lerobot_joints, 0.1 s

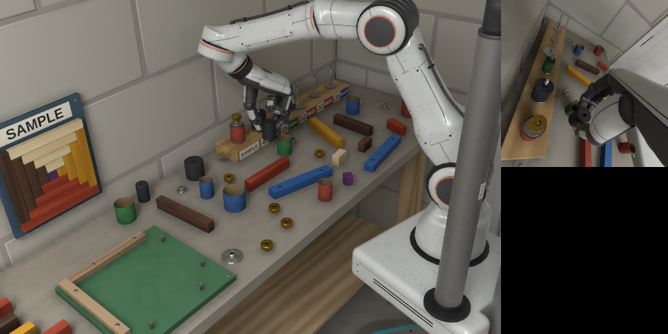R joints -25 24 85 -67 114 91, 585 117 109, 0 1 -100, -16 -99 -1, 28, tips 21 42 176, 34 92 178, 9 91 178, -15 61 79, -31 59 72. Torso joints 410. Base. Camera -517 894 832, 71 -46 -54, -57 -82 -5
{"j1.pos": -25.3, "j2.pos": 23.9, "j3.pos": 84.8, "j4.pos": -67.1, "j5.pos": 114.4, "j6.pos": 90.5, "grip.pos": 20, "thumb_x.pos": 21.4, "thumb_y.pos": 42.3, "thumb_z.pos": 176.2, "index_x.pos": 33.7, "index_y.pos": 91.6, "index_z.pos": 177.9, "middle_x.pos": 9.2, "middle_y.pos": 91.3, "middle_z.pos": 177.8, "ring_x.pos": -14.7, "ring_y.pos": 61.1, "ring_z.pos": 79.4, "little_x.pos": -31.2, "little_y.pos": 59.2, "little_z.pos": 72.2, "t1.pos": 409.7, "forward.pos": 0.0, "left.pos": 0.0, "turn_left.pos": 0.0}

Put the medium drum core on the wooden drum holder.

{"j1.pos": -20.9, "j2.pos": 19.8, "j3.pos": 89.1, "j4.pos": -67.4, "j5.pos": 107.2, "j6.pos": 86.2, "grip.pos": 10, "thumb_x.pos": 23.5, "thumb_y.pos": 66.0, "thumb_z.pos": 169.1, "index_x.pos": 31.9, "index_y.pos": 80.1, "index_z.pos": 174.8, "middle_x.pos": 8.8, "middle_y.pos": 80.3, "middle_z.pos": 174.0, "ring_x.pos": -15.0, "ring_y.pos": 61.6, "ring_z.pos": 79.0, "little_x.pos": -30.3, "little_y.pos": 58.7, "little_z.pos": 72.5, "t1.pos": 409.7, "forward.pos": 0.0, "left.pos": 0.0, "turn_left.pos": 0.0}
